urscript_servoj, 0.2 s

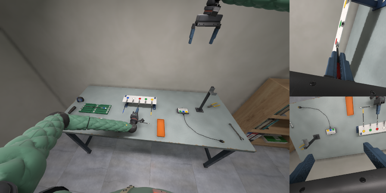R joints 124 47 -107 93 -67 97 -136, 800 -298 741, 0 0 -100, 0 100 0, 110. L joints 55 36 -106 96 -50 -70 -147, 793 104 119, 99 -14 0, 0 -2 -100, 6. Torso joints 914. Camera 150 2 880, 74 3 -67, 4 -100 0
servoj([2.1614, 0.8182, -1.8612, 1.6156, -1.1759, 1.7010, -2.3755]) # right
rq_move(0) # right
servoj([0.9618, 0.6310, -1.8580, 1.6815, -0.8733, -1.2265, -2.5587]) # left
rq_move(242) # left
set_torso([0.914])

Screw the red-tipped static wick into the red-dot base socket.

servoj([0.9849, 0.6273, -1.8851, 1.6878, -0.8445, -1.2331, -2.6783]) # left
rq_move(218) # left
